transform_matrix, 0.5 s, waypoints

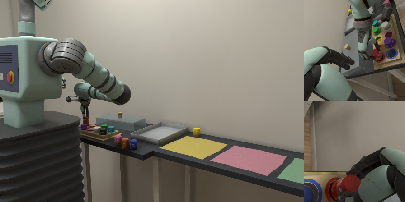R 371 149 63, 0 0 -100, 68 74 0, 26, tips 13 19 105, 18 58 106, 3 59 106. L 301 312 233, 0 0 -100, -58 82 0, 81, tips 13 10 103, 18 -89 104, 3 -90 105. Base. Camera -512 -1113 429, 74 65 -18, 66 -75 -2
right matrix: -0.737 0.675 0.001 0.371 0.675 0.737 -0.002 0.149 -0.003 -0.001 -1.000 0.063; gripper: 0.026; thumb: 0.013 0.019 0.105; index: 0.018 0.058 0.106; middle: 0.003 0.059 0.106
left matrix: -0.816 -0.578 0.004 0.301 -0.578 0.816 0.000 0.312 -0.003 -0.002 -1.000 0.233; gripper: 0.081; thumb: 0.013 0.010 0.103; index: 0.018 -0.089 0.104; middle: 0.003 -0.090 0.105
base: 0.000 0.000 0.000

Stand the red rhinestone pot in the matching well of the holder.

right matrix: -0.739 0.673 0.004 0.372 0.673 0.739 -0.003 0.149 -0.005 0.000 -1.000 0.051; gripper: 0.012; thumb: 0.014 0.031 0.102; index: 0.018 0.051 0.104; middle: 0.003 0.053 0.104
left matrix: -0.816 -0.578 0.004 0.301 -0.578 0.816 0.001 0.313 -0.004 -0.002 -1.000 0.233
base: 0.001 0.000 0.000
